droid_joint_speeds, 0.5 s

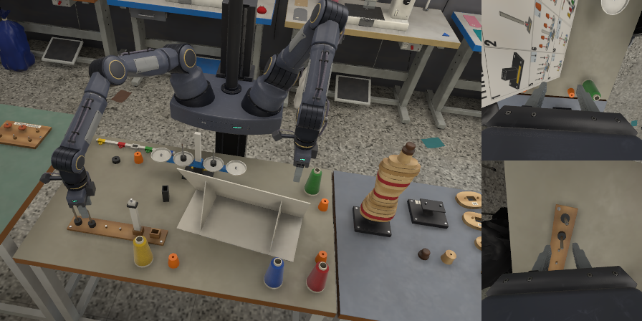R joints 20 67 10 44 -31 67 -110, 640 -371 105, 0 0 -100, -97 -26 0, 42. L joints 3 25 -6 100 -21 54 -86, 458 296 237, 0 0 -100, -100 0 0, 60. Torso joints 569. Base. Camera 1326 177 1099, -71 -6 -70, -14 99 6

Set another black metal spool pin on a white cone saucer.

[0.05, 0.26, -0.03, -0.12, -0.02, -0.17, -0.02, 0.62, 0.00, 0.00, 0.00, 0.00, 0.00, 0.00, 0.00, 0.46, 0.000, 0.000, 0.000, 0.000]
